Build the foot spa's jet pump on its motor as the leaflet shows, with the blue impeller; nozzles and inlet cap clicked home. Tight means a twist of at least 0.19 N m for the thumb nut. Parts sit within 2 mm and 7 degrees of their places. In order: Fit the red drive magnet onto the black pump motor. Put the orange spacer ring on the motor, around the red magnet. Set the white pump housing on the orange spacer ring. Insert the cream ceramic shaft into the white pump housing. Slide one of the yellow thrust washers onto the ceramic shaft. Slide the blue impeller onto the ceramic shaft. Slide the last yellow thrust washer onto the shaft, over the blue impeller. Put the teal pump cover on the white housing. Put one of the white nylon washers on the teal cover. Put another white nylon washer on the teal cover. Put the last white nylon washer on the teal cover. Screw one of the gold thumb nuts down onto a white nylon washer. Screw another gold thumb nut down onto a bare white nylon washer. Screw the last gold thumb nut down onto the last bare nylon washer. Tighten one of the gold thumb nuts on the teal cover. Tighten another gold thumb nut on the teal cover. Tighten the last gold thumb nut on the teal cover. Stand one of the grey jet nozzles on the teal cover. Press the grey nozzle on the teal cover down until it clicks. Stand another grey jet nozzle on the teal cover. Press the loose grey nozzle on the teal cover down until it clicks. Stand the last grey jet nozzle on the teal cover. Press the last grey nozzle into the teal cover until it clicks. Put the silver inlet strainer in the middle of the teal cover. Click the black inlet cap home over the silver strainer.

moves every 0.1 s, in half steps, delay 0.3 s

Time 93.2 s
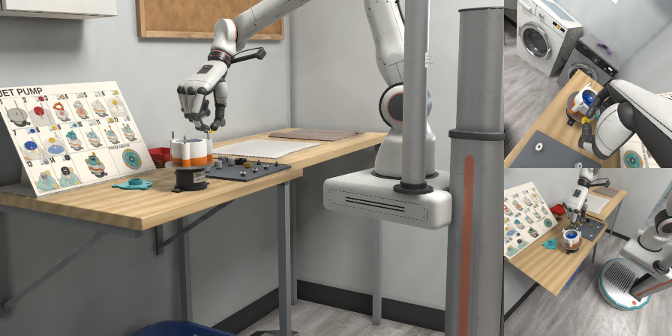C510 R467543641500600498446498416004t524547655i526582657m509564592r486560582l469559574e572444642

R475524459
R493534488
R502524501
R504510502
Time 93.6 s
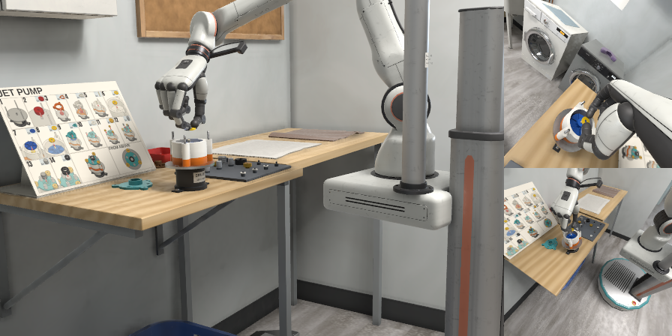C510 R458544627500600498452499412004t524547655i526582657m509564592r486560582l469559574e565446640

R502500501499500502500
hold
hold
hold
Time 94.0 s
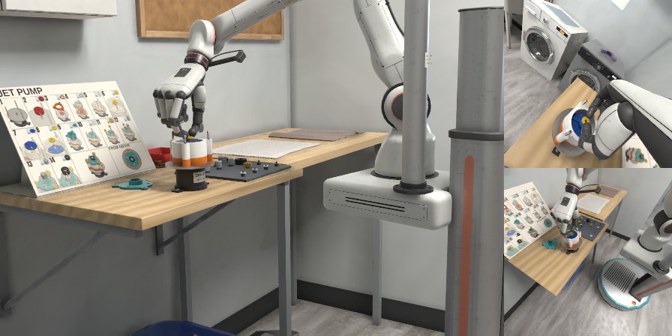C510 R458547627499600497452497412004t524547655i526582657m509564592r486560582l469559574e564446640

hold
hold
R504498502
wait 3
R502500501498500499500
